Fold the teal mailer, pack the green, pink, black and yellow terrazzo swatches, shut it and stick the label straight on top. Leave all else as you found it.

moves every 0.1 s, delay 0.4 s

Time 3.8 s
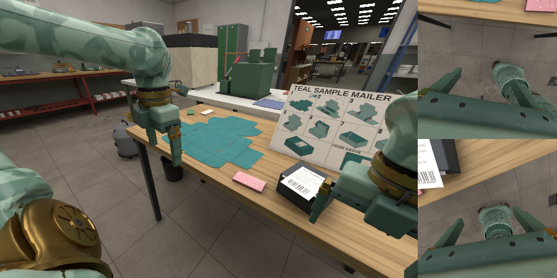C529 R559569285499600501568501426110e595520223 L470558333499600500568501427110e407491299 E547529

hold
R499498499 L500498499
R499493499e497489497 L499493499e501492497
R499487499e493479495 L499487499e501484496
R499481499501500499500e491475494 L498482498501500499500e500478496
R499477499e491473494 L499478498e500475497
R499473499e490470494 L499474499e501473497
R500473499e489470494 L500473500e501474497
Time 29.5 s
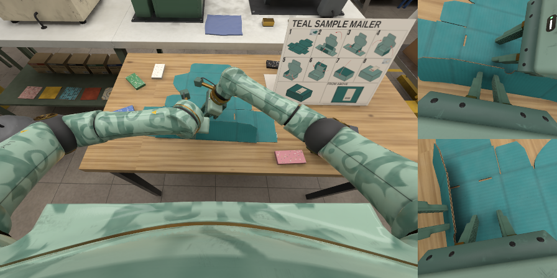C562 R492634347452588504507500600041e569582295 L486626328503589546600501491022e412577294 E500562

R501509499 L499488487496538516507
R501505499 L499491487496539516500
R502499499 L499492488496540516503
R507487497499501498500 L499496492497540515500
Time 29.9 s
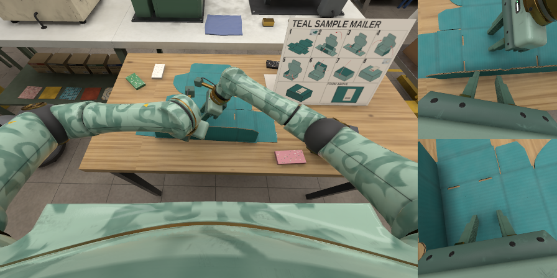C562 R492634347452588504507500600041e569582295 L485617320503591540591513462035e411571297 E500562

R514475494499502497506 L500503495498538514500e501502500
R527468489498505495500 L500510498499532512500
R539466485496507493506 L500516501500525509496
R547465483496508492500 L500521505500515505500
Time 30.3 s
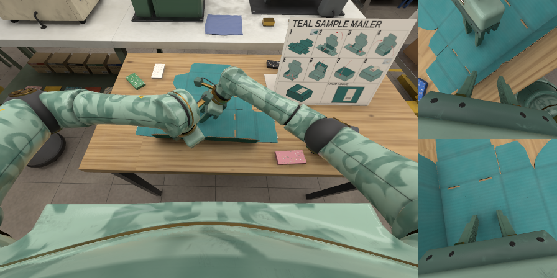C562 R492634346453588503507500600041e569582294 L484612314503594534550528418045e411564300 E500562

R549466481495508492506 L500523506
R549467481495508492500 L500518505500501500500
R545469483495508492500 L500512503500500500460
R535476486496506493500 L500506502
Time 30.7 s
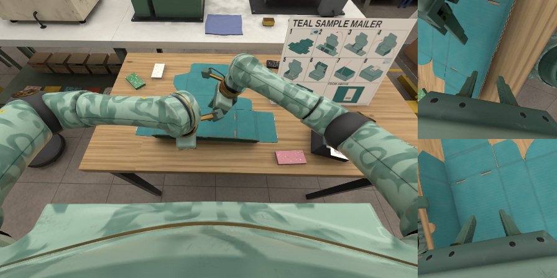C562 R503621342459591504514502599052e581577295 L484616313502595531500531405041e411566299 E500562

R523484491497504495500
R512492495
R504497498498501499503
hold
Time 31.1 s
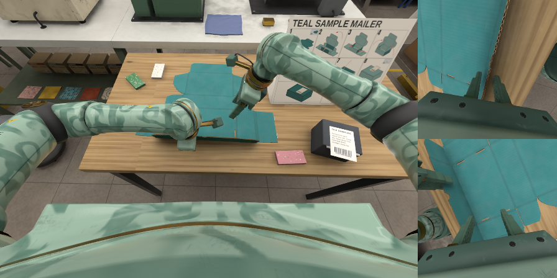C562 R521608336468595504525504597058e598565294 L484623315502595530494530405027e411571296 E500562

hold
hold
L502502497
L503501496499498500500
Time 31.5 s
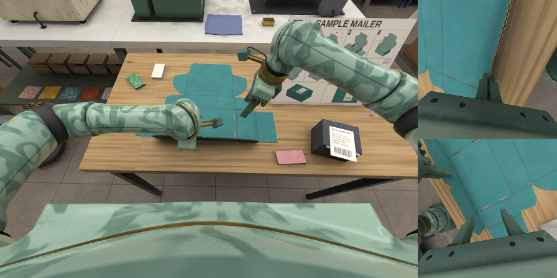C562 R529602332474597502531506595061e603561293 L484624316502595531494531405002e411571297 E500562

L505501494499497500500
L506501494499497500500
L506501494499497499500
L504502495499497499534
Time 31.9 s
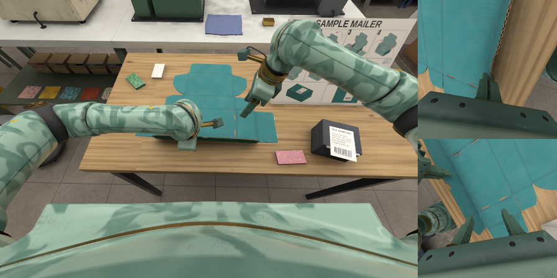C562 R529602332474597502531507595061e603560293 L484624316502595532495532405002e411571297 E500562

hold
L501501499
hold
hold
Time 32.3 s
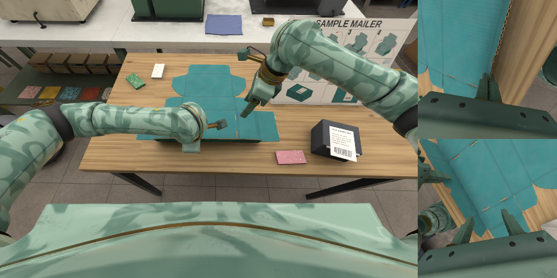C562 R529602332474597502531507595061e602560293 L487624314500595532499532405002e414572298 E500562

hold
L500498499
L500493497
L500486495
L500475492
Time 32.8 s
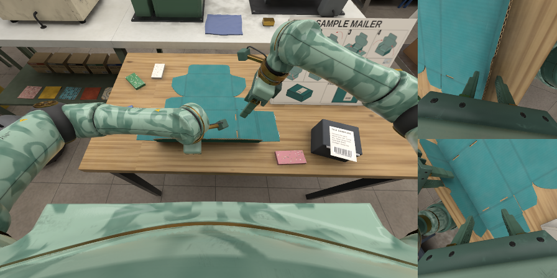C562 R529602332474597502531507595061e603560293 L487624313500595531500531405036e415572298 E500562

L500468489
L500472490e504481509
L500481494500500501500
L500490497
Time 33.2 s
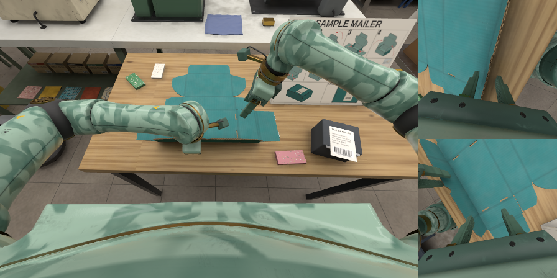C562 R529602332474597502531507595061e603560293 L487620311501595531500531405036e415570299 E500562

hold
hold
hold
R493502504501498501500 L493500499499495498496
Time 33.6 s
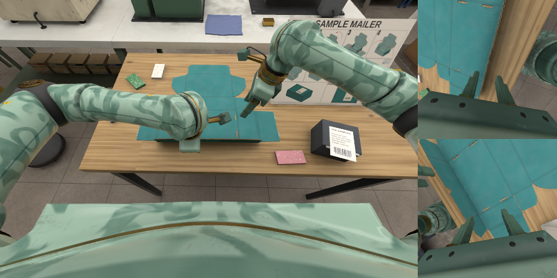C562 R529602332474597502531507595061e603561293 L487610308500595531500531405036e416562303 E500562

R483505510502496503500 L484500499498487497485
R469509518503493505500 L472501498497477495500
R458511524504491507500 L462502497496470492489
R452513528504489509500e457521512 L456502496495466491500e455499477
R450515528504489509500 L455502496495464491490e454499472
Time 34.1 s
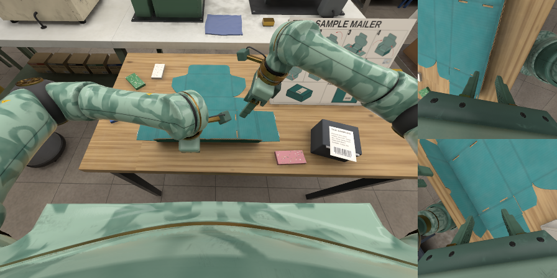C562 R528603333474596502530506595061e601561293 L486609308500595530503530405032e414562303 E500562

R452516527505490509500 L459506496495466492500
R458517524505491508500 L465513496495470493500
R470523517504494506500 L476527496497480495500
R482528511503497503500 L487538496499489498500
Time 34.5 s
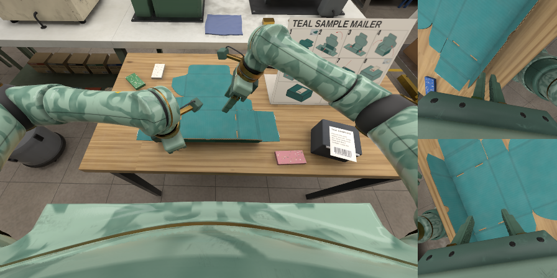C562 R515607341466594502519505598061e587568298 L473610307499597525538524411010e399560296 E500562

R493532505 L495535497
R499531502502500501500 L499525498500499500500
R500527500 L500513498
R500521500 L501504499
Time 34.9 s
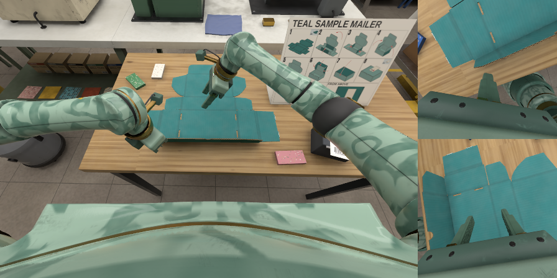C562 R495616353454589500503502600061e569573301 L456617305501598518579510440000e385561283 E500562

R500515500
R501510500
R500506500
R500506500
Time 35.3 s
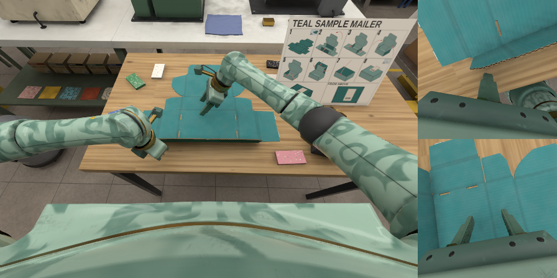C562 R493628354453588500501500600061e564578298 L455628304500599517582510443000e384567279 E500562

hold
hold
hold
hold
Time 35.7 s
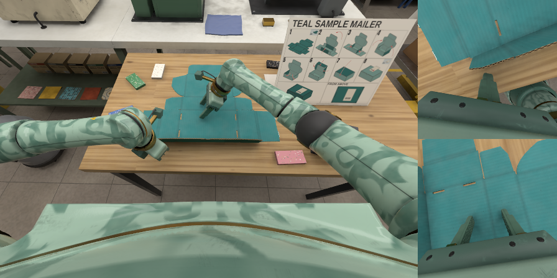C562 R493634354453588501501500600061e562579298 L455628304500599517582510443000e384568279 E500562

L499499501
hold
hold
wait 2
R500507500 L500500501
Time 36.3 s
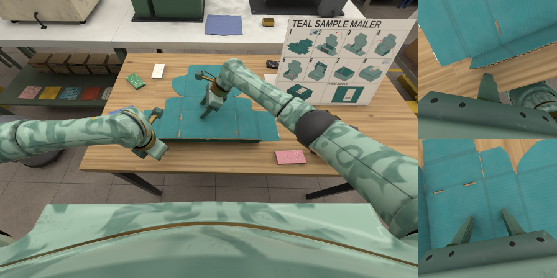C562 R493634355452588501501500600061e562579298 L455628305500599517582510443000e384568280 E500562

L501500505
R500508500 L501499510500501500500
L501498516499502500500
L502497521498505500500
L503495525496510501500
L504493526495514502500
L506493525494516502500
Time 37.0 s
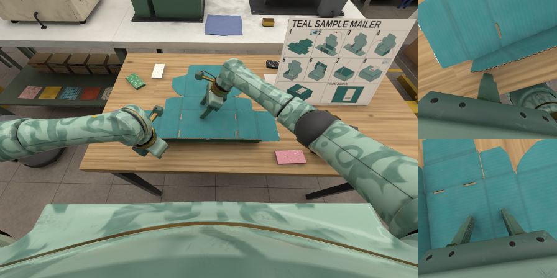C562 R493634355452588501501500600061e562579298 L455628307500598517581510442000e385567280 E500562

L508493525493518501500
L510494524494518501500
L513495523495518501500
L517497518496519501500
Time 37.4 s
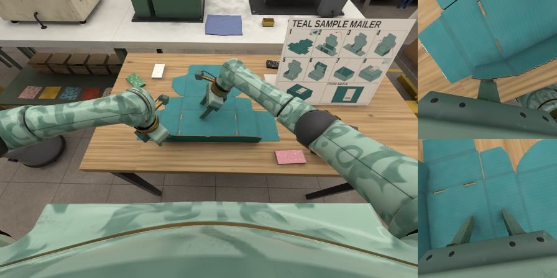C562 R493634355452588501501500600061e562579298 L456626317500599512572508432000e388565285 E500562

L521498513498519500500
L524501506499520500500
L526502500500520500500
L526504493500520500500
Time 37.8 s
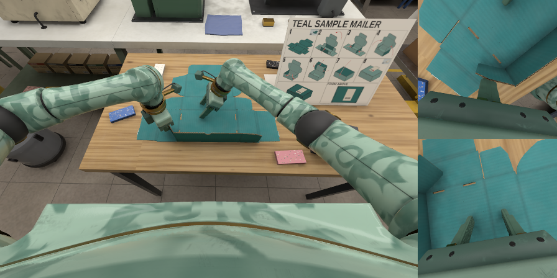C562 R493634355452588501501500600061e562579298 L460624327500600502551502414000e396563293 E500562

L523506489500519499500
L519507486500515499500
L514508485500510500500
L508508487500505500500
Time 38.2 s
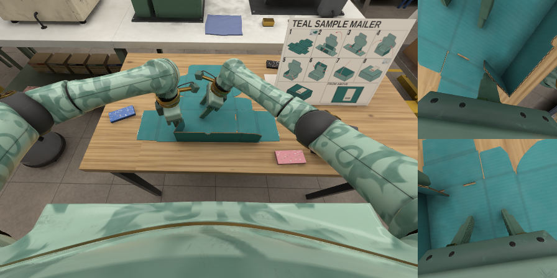C562 R493634355452588501501500600061e562579298 L470624329500600499523500403000e406565298 E500562

L505509490
L504509494
hold
hold
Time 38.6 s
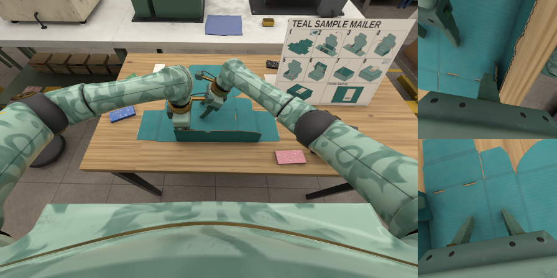C562 R493634355452588501501500600061e562579298 L478625325500600500501500400000e411567300 E500562

hold
hold
hold
L498500501
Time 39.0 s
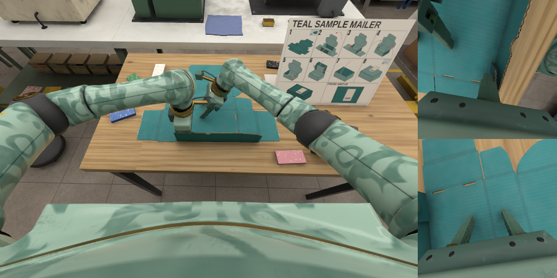C562 R493634355453588501501500600061e562579298 L480625322500600500498500400000e411567300 E500562

hold
hold
hold
hold
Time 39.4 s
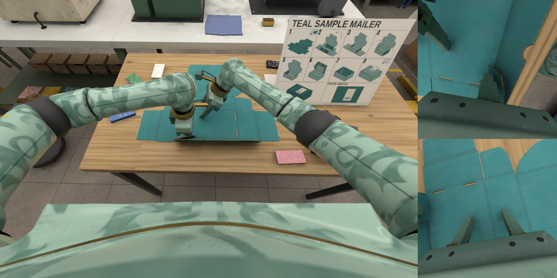C562 R493634355452588501501500600061e562579298 L480627321500600500499500400000e411568299 E500562

L500494505
L499484511
L499471518
L497464524500500500510e503479510
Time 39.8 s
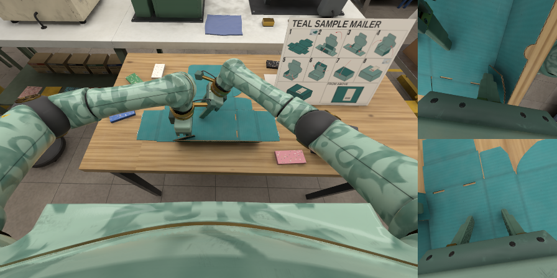C562 R493634355452588501501500600061e562579298 L480627321500600500499500400000e411568299 E500562

L488468530500501501507
L477478533500502502500
L465489536500503502503
L458499538500503503512
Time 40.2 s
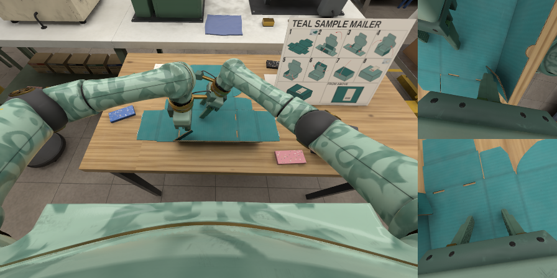C562 R493634355452588501501500600061e562579298 L479620326500600500499500400000e411563301 E500562

L455505539500503503500
L458510538500503503500
L463519537
L469528534
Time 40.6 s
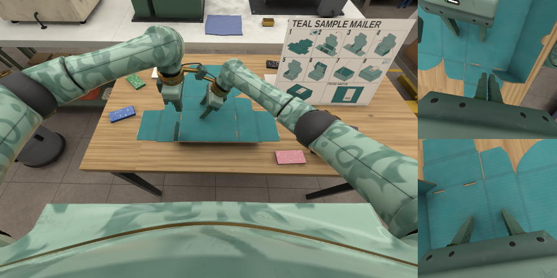C562 R493634355452588501501500600061e562579298 L470610340498600500496500400011e409557303 E500562

L478534526501500501500
L486536518502500501503
L494533510
L499528504
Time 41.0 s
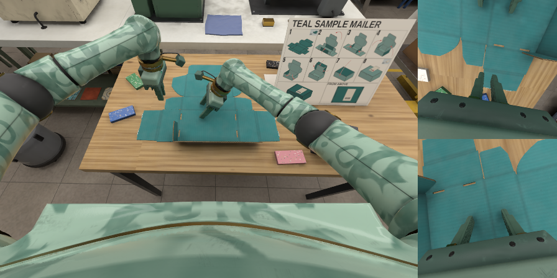C562 R493634355452588501501500600061e562579298 L454613354494600499492498400016e408558302 E500562

L501521501
L501514501
L501508501
L500505500500500500500
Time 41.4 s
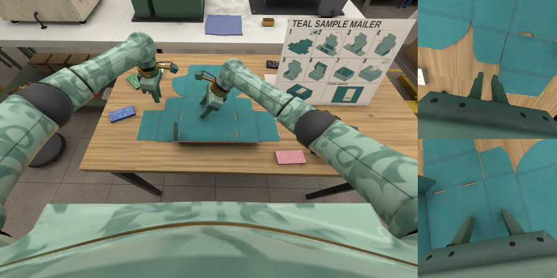C562 R493634355452588501501500600061e562579298 L445628364493600499492499400019e414564302 E500562

hold
L500501501
hold
hold
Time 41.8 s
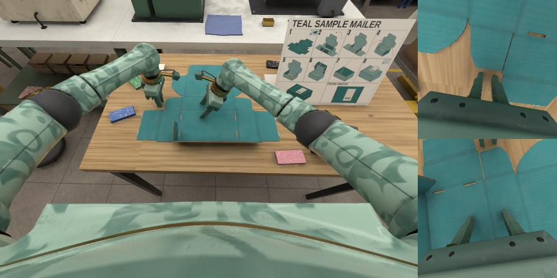C562 R493634355452588501501500600061e562579298 L446635364493600500492499400019e416567301 E500562

R500509500 L505501500
L509500499
R500510499 L509500500
R499510499 L506500501
hold
L505500501
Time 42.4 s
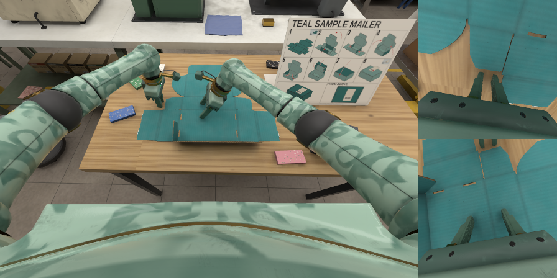C562 R493634355452588501501500600061e562579298 L446635364493600500492499400019e417567301 E500562

L505500501500500499500
hold
hold
hold
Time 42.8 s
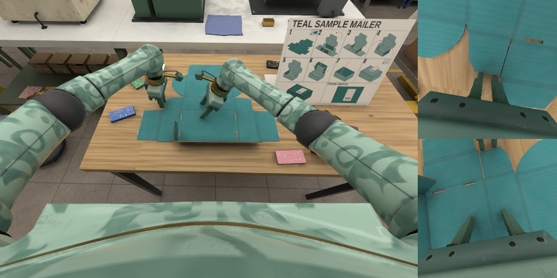C562 R493634355453588501501500600061e562579298 L448635364492600500493499400019e418567302 E500562

R498510499
L505499501504501498500
L505498501509501498500
L505498501513501498500
L505498501514501497500
L505498501513500497500
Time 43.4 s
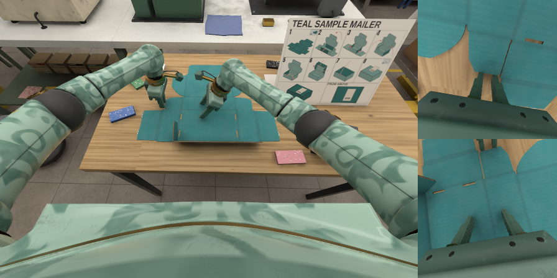C562 R493634355453588501501500600061e562579298 L448635364492600500493500400019e418567302 E500562

L506498500510497497500
L505499499505493495500
L505500499502492492500
R499510499 L506497499500495493500
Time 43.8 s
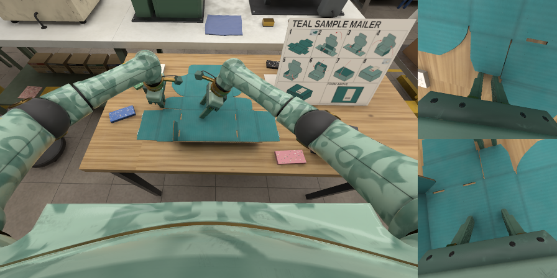C562 R493634355453588501501500600061e562579298 L448634364493598519493519402019e409569298 E500562

L507494499
R500510499 L508491499500500496500
L509490499499500493500
L510491499497501493500
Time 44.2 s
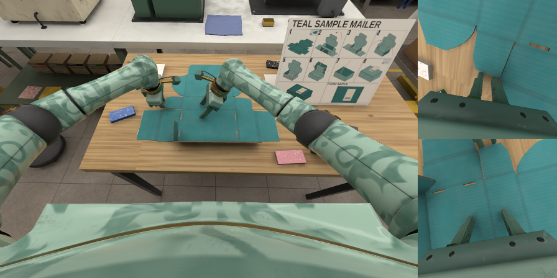C562 R493634355453588501501500600061e562579298 L448633364497596527503527404019e404570294 E500562

L511492499495502495500
L513492500493502497500
L516492500491502497500
L519492501489503498500
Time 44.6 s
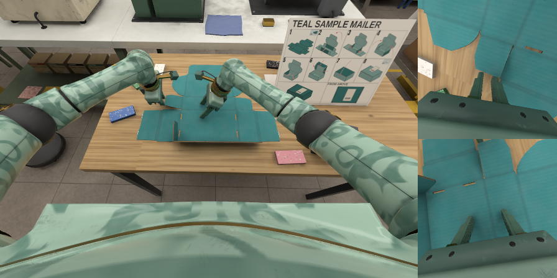C562 R493634355453588501501500600061e563579298 L450629364502597526506526404018e403569294 E500562

L521492501488503499500
L522494501489503499500
R500510499500500499500 L522495501491502499500
L522496501495501500500
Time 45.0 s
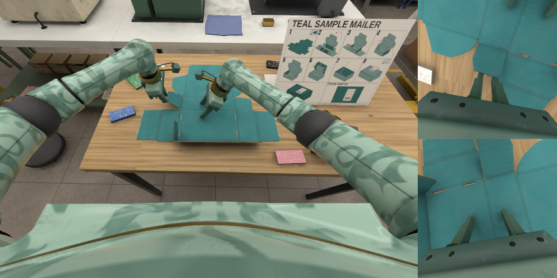C562 R493634355452588501501500600061e562579298 L454625363506599515503515401019e406567297 E500562

L521498500
L519501501
L517503501
L517505501
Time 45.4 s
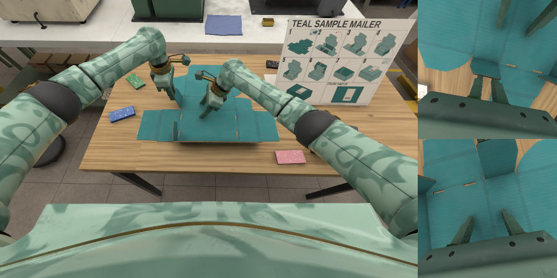C562 R493634355452588500501500600061e562579298 L463622363507600500500500400019e417563303 E500562

L515507501
L514509500
L513511500
L511513501
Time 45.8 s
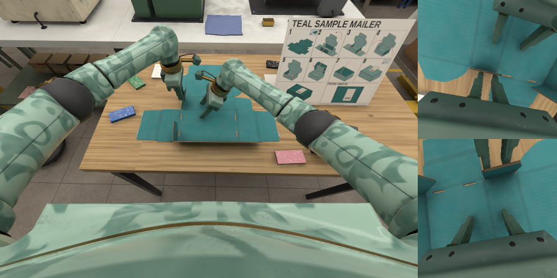C562 R493634355452588501501500600061e562579298 L470622363507600500499500400019e425563305 E500562

L510514501
L507515501
L505515501
L502510501
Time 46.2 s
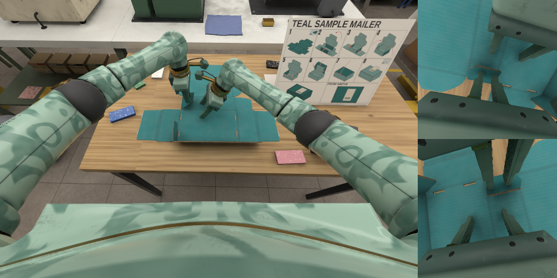C562 R493634355452588501501500600061e562579298 L477626363507600500499500400019e430564306 E500562

L501504501
hold
hold
L499496501
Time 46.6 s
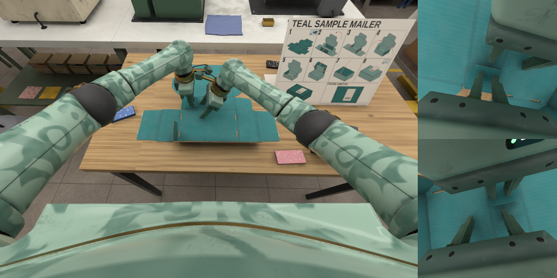C562 R493634355452588501501500600061e562579298 L480633363507600499499500400019e435566305 E500562

R500509499 L499489501
R500505499 L500477501
R501499498500500499494 L501467500500500499506
R508488495501500497500 L505463497500500496500
R517476491501500496488 L512465493500500492522
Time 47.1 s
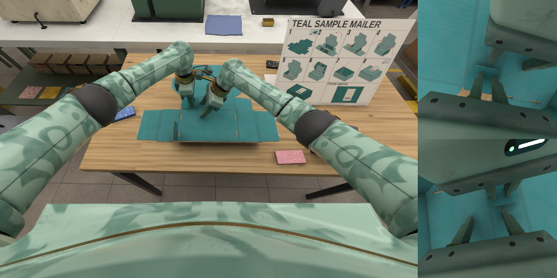C562 R493634355452588501501500600061e562579298 L480633363507600500499500400019e435566305 E500562

R531470485501500493500 L524479486499500483500
R542469481501500490487 L536495481499500476512
R547469479502501489500 L540510482499500476500
R548470477502501488490 L539521486500500481500e503526488
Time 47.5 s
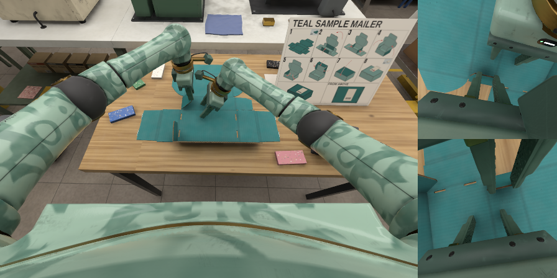C562 R494632353454589501501500600055e565579297 L481619362510600500500500400025e431562306 E500562

R547474473501500488500 L531530492500500489500
R543479469501500488492 L520534497
R536488461502500489500 L509530499
R530497453503500490496 L502523499
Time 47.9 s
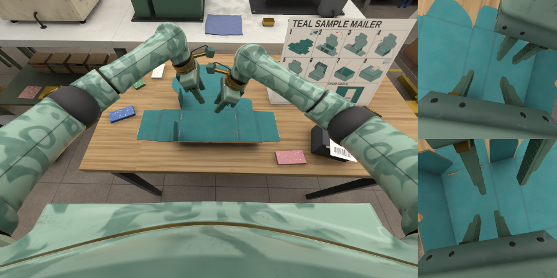C562 R510619346466594504502496600030e582574297 L495616356538592499500500400059e426568302 E500562

R527503448504501490500 L500517499
R525506447504501490494 L500512499
R522511450503500491500 L500507500
R518517457503500493500 L500505500
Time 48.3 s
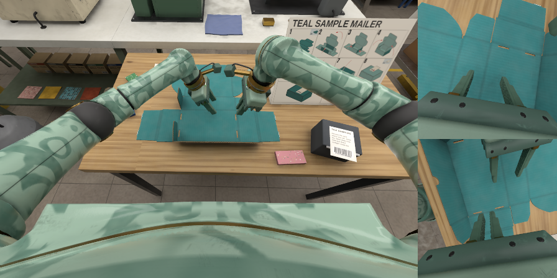C562 R528609333482598509502492600012e599566293 L504628354547588499499499400059e431575299 E500562

R512530472502501495500
R507539486e501524482
R503535494
R501524498
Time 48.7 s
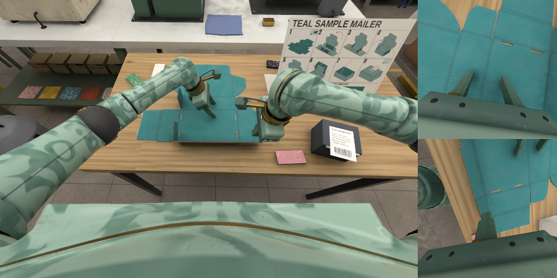C562 R537611314494599515502485599000e610564285 L504633354547588499499500400059e433577299 E500562

R500512500
R500504500
hold
hold
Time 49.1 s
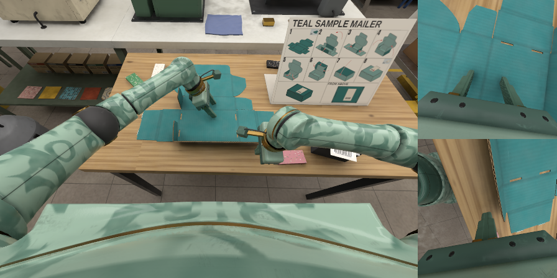C562 R542626303500598518502482598000e612572278 L504633354547588500499500400059e433577299 E500562

L500506500
R500500501 L500507500
R500500505 L500508500
R500499511
R501498518
R502497524499500500500 L500509500
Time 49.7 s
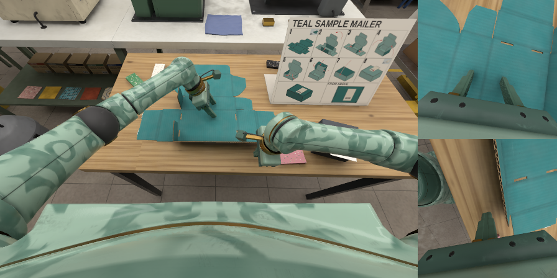C562 R542629303500598517502483598000e612573277 L504633354547588500499500400059e433577299 E500562

R502495526496500500500
R501493526494500500500
R496492525493500500500
R490492522493500500500
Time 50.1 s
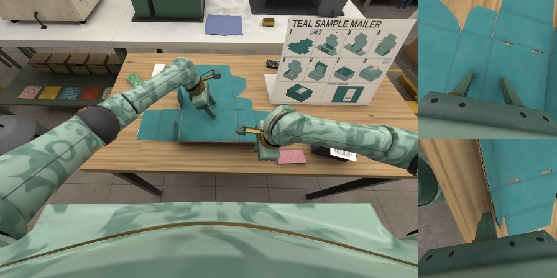C562 R542629307500598517502483598000e611573278 L504633355547588500499500400059e433577299 E500562

R484493520494500500500
R481494518495500500500
R479496517496500500500
R478498516497500500500
